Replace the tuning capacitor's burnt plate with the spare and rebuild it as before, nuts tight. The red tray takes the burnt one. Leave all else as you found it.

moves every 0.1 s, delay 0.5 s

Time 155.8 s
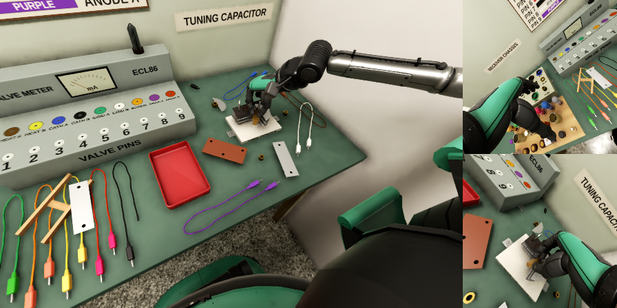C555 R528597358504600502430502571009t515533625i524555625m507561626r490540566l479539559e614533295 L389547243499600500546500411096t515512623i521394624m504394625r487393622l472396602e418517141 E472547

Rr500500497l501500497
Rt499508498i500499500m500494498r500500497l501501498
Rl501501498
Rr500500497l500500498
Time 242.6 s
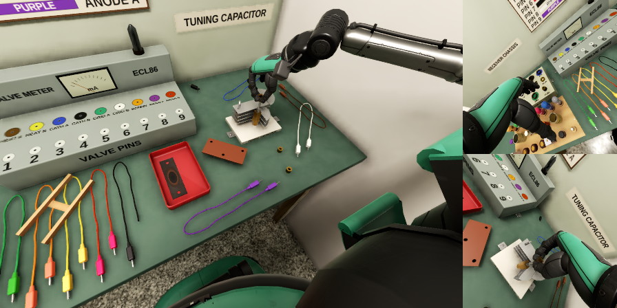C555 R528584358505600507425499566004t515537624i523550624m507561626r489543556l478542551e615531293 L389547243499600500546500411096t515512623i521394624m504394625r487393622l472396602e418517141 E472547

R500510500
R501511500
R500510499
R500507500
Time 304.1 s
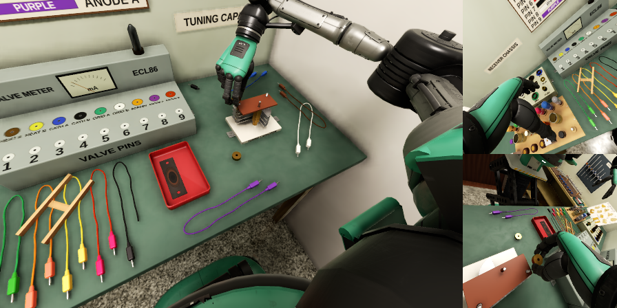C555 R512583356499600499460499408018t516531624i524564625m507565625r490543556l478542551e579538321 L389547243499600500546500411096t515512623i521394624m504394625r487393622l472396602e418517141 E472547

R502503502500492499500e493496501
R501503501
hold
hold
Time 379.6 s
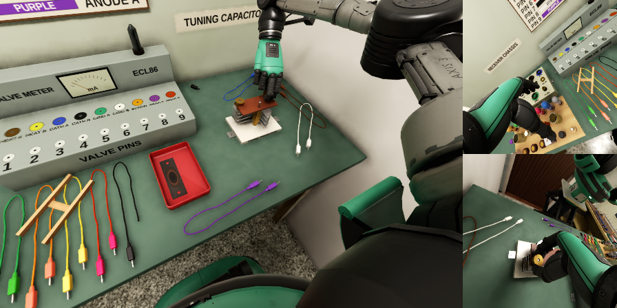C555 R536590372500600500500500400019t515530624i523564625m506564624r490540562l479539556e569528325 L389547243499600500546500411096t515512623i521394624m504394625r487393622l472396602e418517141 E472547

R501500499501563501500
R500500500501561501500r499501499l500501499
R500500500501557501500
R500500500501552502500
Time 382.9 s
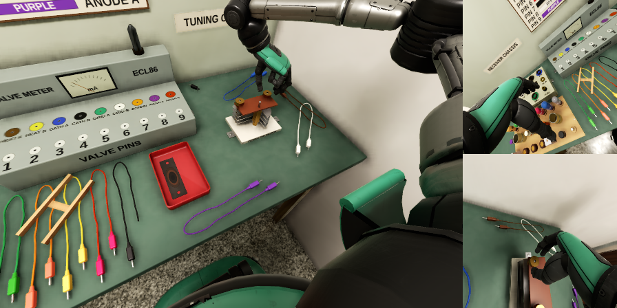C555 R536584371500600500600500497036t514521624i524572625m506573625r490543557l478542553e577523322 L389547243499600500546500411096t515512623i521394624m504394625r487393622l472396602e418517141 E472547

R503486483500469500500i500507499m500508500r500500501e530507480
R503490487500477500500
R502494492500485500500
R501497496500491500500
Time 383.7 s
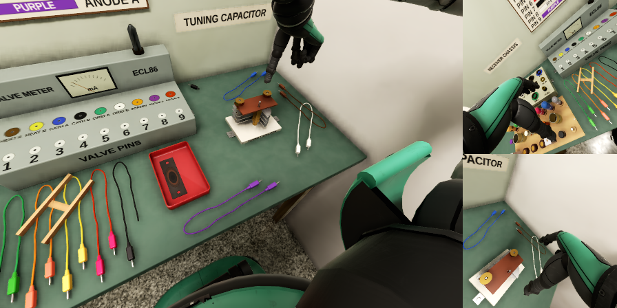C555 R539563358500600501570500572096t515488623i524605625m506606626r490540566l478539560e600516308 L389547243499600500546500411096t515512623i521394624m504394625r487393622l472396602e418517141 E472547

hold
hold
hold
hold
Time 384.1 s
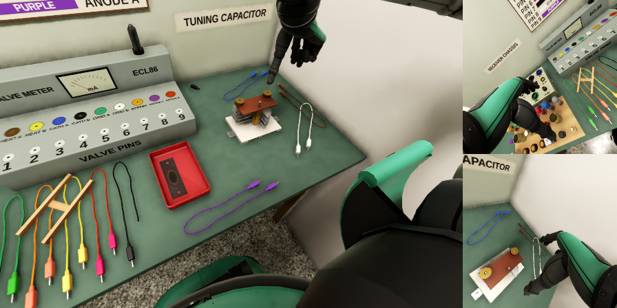C555 R539562357500600501566499575096t515488623i524605624m506606626r490540566l478539560e602517306 L389547243499600500546500411096t515512623i521394624m504394625r487393622l472396602e418517141 E472547

hold
hold
R500500500
hold
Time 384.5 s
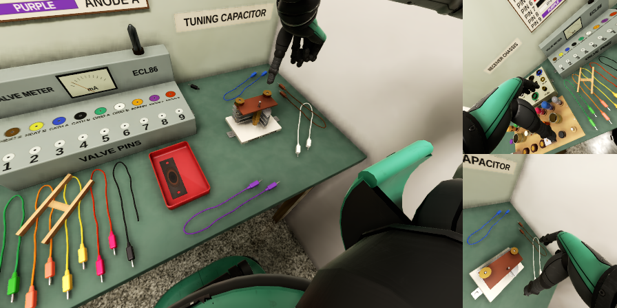C555 R539562357500600500566500575096t515488623i524605624m506606626r490540566l478539560e602517306 L389547243499600500546500411096t515512623i521394624m504394625r487393622l472396602e418517141 E472547

hold
hold
hold
hold
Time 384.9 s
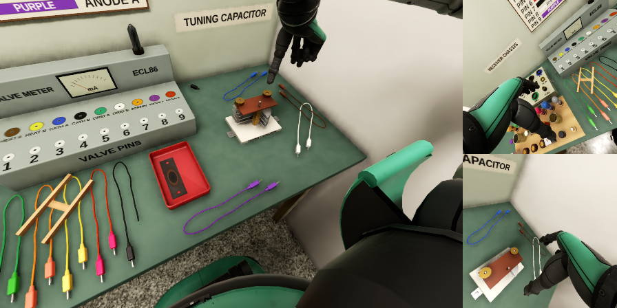C555 R539562357500600500566500575096t515488623i524605624m506606626r490540566l478539560e602517306 L389547243499600500546500411096t515512623i521394624m504394625r487393622l472396602e418517141 E472547

hold
hold
hold
hold
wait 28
done
